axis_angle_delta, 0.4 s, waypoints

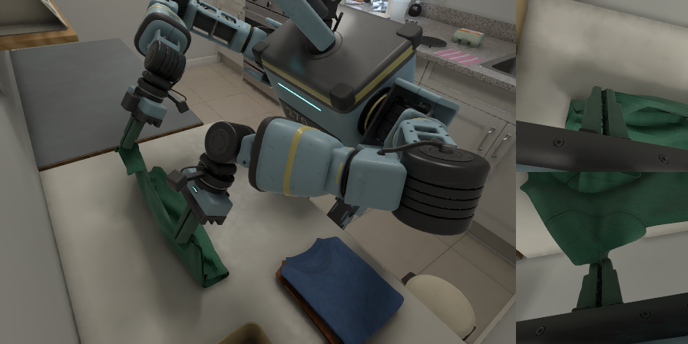R 588 -123 186, 59 6 -81, -9 100 1, 3. L 579 161 142, 51 -2 -86, -4 -100 0, 4. Base. Camera 697 536 626, -47 -60 -65, -82 57 6

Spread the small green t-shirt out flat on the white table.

right position: -4.1 0.1 3.4; rotation: -0.05 0.08 -1.00 2.9; gripper: 0.4
left position: -3.0 0.0 2.3; rotation: 0.09 -0.86 0.50 1.8; gripper: 0.4
base: 0.0 0.0 0.0
